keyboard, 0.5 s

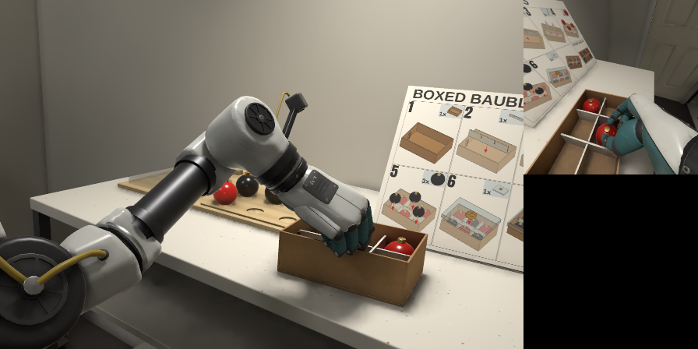R 134 255 640, 29 84 46, 84 0 -54, 9, tips 15 30 124, 15 64 126, 7 42 72, -10 39 64, -22 40 57. Base. Camera 315, 1 25 97, 100 -5 0

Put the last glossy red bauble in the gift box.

> a7 r40 w8 q1 x1 middle 0 1 1 ring 0 1 2 little 0 -1 1
